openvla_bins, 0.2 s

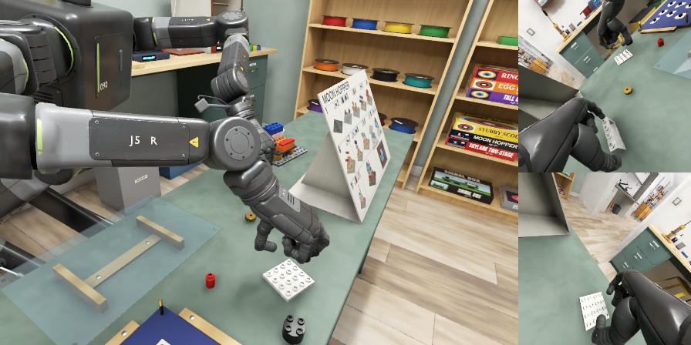R 48 138 502, -8 87 48, 99 11 -5, 24, tips 16 20 107, 16 74 107, 6 44 74, -10 40 66, -22 39 60. L -18 8 744, -8 87 48, -73 -38 57, 48, tips 15 -2 124, 15 -88 125, 7 -43 74, -10 -41 66, -22 -39 59. Base. Camera 1173, 8 -87 -49

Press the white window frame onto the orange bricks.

128 128 128 128 128 128 66 128 128 128 128 128 128 128 128 128 128 128 128 128 128 128 128 130 129 128 128 128 111 128 127 128 128 131 128 128 128 128 128 128 128 128 128 128 128 128 128
